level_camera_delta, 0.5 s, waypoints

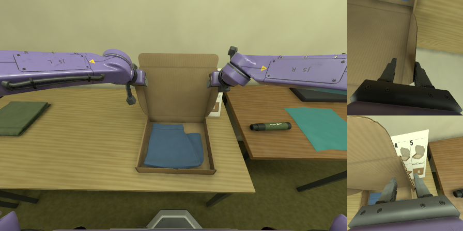R 182 328 478, -2 71 70, 100 0 3, 46. L -150 324 485, 5 71 70, -100 0 7, 46. Base. Head 0 48. Camera 642, 0 74 67, 100 0 0

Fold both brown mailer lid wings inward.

R502500500500493500500 L497500500500507500500 B500500500
